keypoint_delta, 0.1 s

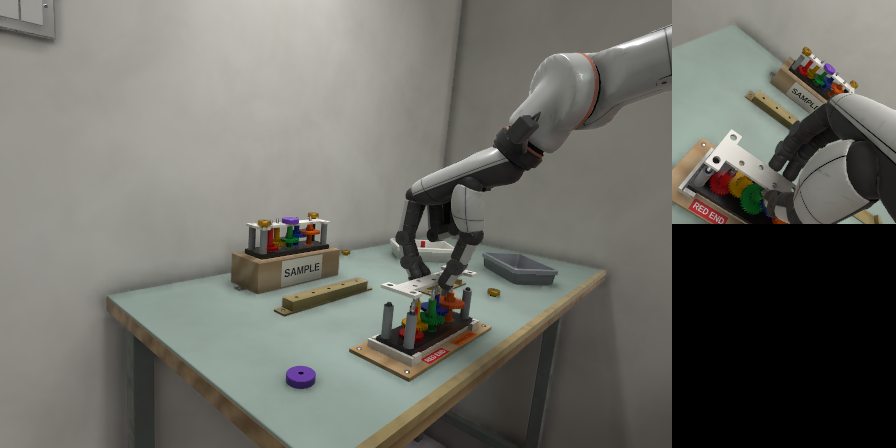R 155 160 577, -3 100 2, -75 -3 66, 22, tips 21 45 177, 33 89 178, 9 88 178, -15 61 79, -31 60 72. Base. Camera 1065, 1 17 99, 100 -7 0

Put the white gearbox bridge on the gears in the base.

R500504500490499508512500488t500507498i499497499m500497499r500501500l501500500 B500500500
